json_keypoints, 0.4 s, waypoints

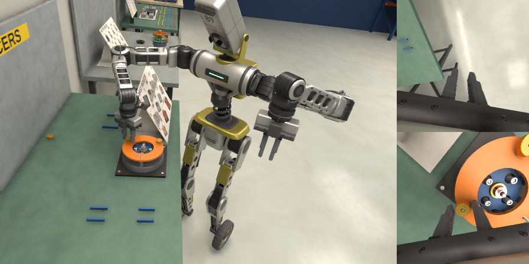R 425 -210 96, 0 0 -100, -9 100 0, 34. L 431 384 353, 12 3 -99, -24 97 0, 20. Base. Camera 1076 531 824, -71 -42 -56, -58 81 12
{"right": {"points": [424.8, -209.8, 216.0, 427.6, -237.0, 96.0, 422.6, -182.9, 95.9]}, "left": {"points": [417.4, 380.2, 472.2, 426.5, 403.2, 353.1, 436.0, 364.2, 353.1]}, "base": [0.0, 0.0, 0.000]}

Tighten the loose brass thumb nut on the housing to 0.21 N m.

{"right": {"points": [425.0, -209.9, 216.0, 422.3, -227.5, 96.0, 428.1, -192.7, 95.9]}, "left": {"points": [417.2, 379.9, 472.4, 426.3, 402.9, 353.2, 435.8, 363.9, 353.2]}, "base": [-0.2, 0.0, 0.000]}
